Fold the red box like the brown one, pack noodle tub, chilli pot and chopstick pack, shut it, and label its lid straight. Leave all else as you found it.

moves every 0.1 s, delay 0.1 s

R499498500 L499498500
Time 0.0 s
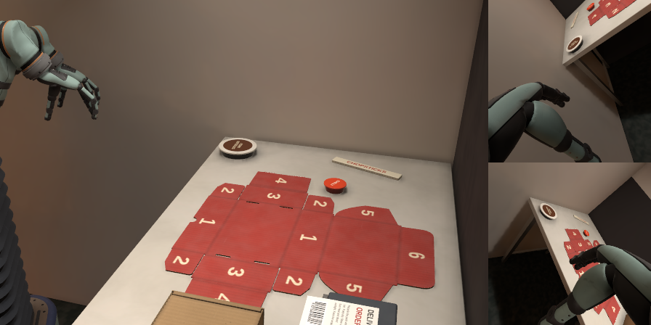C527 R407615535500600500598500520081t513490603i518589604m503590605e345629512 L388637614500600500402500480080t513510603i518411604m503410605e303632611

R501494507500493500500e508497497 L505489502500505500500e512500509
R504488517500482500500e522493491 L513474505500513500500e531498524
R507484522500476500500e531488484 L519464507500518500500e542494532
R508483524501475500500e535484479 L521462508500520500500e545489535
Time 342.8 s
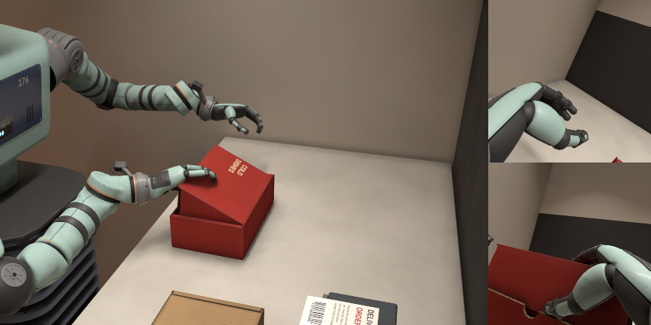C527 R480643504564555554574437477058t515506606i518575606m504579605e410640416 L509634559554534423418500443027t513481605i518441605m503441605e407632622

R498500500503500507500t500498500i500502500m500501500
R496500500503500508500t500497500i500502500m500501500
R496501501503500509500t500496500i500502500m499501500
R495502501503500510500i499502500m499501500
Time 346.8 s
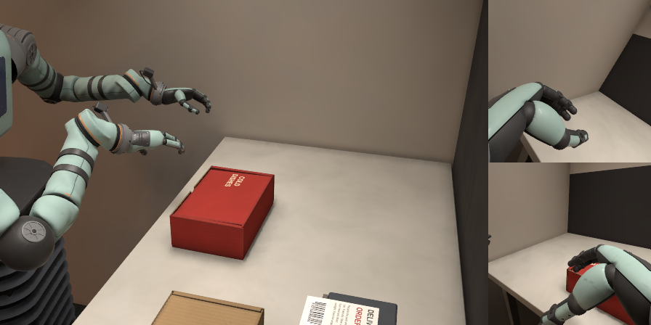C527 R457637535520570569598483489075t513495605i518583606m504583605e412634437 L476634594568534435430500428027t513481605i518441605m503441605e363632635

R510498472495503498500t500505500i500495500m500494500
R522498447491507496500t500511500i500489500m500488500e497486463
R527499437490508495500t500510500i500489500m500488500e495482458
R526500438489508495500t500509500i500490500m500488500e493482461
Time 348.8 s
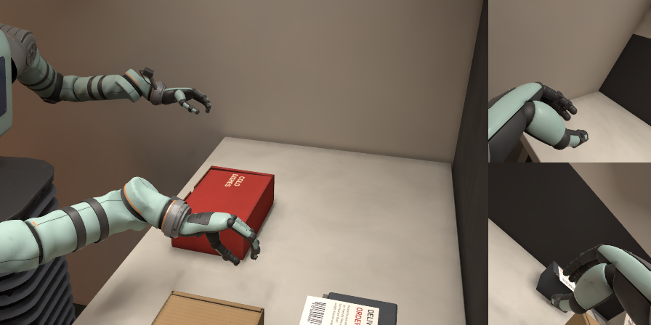C527 R506642436561576480571435473031t513518604i518561605m504561605e404615404 L476634594568534435431500428027t513481605i518441605m503441605e363632635

R516504479486511494500
R516505481482513492500
R515506484479514491500
R513506488479514491500
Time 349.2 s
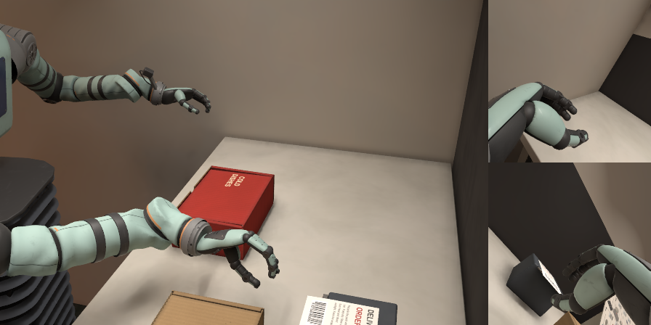C527 R513645426562560450559422479031t513518604i518561605m504561605e410620413 L476634594568534435431500428027t513481605i518441605m503441605e363632635

R507503494487510494500
R501500499
hold
hold
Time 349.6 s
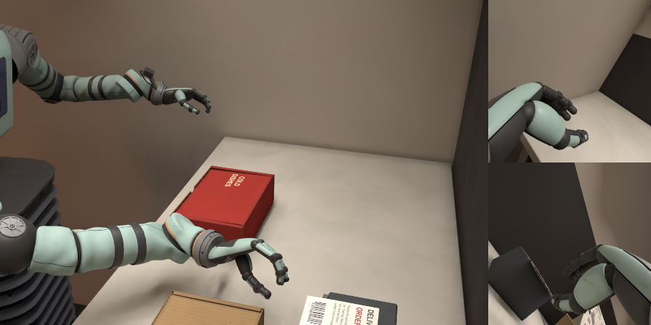C527 R515645424560551438553417484031t513518604i518561605m504561605e413622420 L476634594568534435430500428027t513481605i518441605m503441605e363632635

hold
hold
R499499501
R499499501
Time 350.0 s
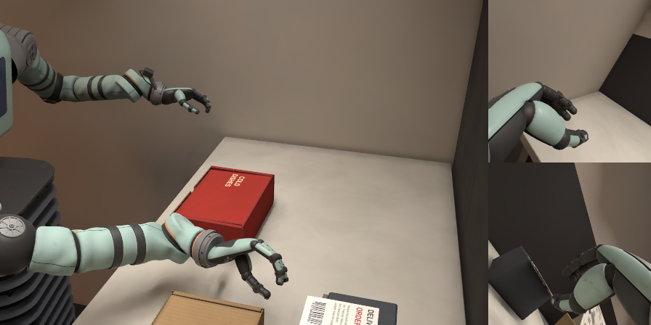C527 R515646425560551438554417484031t513518604i518561605m504561605e413623420 L476634594568534435430500428027t513481605i518441605m503441605e363632635

hold
hold
R507504493500499499500
R515510487499499498500
R517510486499499498500
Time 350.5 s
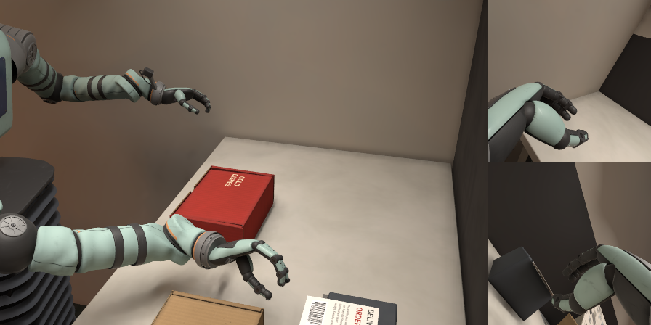C527 R519648422561549438552416485031t513518604i518561605m504561605e415622423 L476634594568534435431500428027t513481605i518441605m503441605e363632635

R517506488500499498500
R515501490
R514498491
R513498492
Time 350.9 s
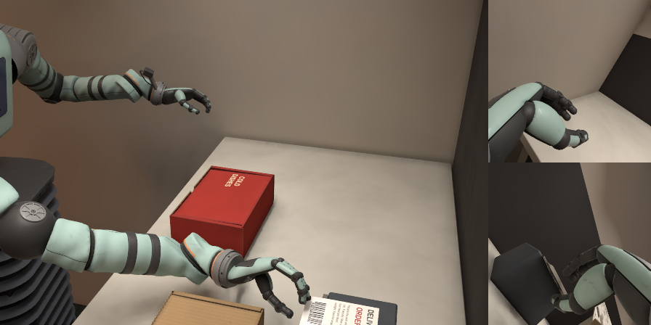C527 R527650417562548438551415486031t513518604i518561605m504561605e420620431 L476634594568534435431500428027t513481605i518441605m503441605e363632635

R511499493
R506498496
R500497499
hold
